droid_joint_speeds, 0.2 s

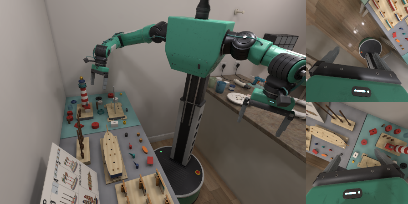R joints -17 73 7 126 64 -75 36, 444 -443 331, 29 5 -96, -4 -100 -6, 110. L joints 45 78 -37 122 87 -102 40, 443 420 451, 0 0 -100, 0 -100 0, 110. Torso joints 904. Base. Camera 1039 357 782, -73 -47 -50, -57 82 7

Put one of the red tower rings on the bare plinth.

[-0.26, -0.54, 0.51, 0.04, -0.36, -0.10, 0.09, 0.00, 0.00, 0.00, 0.00, 0.00, 0.00, 0.00, 0.00, 0.00, -0.001, 0.000, 0.000, 0.00]
